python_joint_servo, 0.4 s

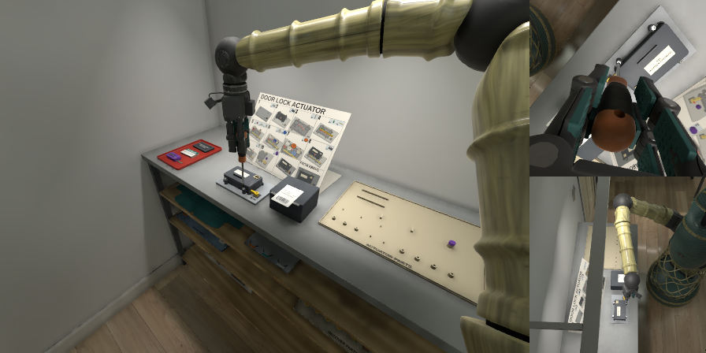R joints 134 24 57 92 -50 -80 -16, 751 -46 204, 1 -1 -100, 93 -37 1, 31. Torso joints 482. Base. Camera 138 -16 490, 82 -15 -55, -17 -98 0
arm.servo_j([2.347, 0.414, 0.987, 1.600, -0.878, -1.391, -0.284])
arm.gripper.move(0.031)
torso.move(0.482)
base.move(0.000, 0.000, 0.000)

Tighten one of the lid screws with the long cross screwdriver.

arm.servo_j([2.246, 0.468, 1.137, 1.604, -0.988, -1.484, -1.106])
arm.gripper.move(0.000)
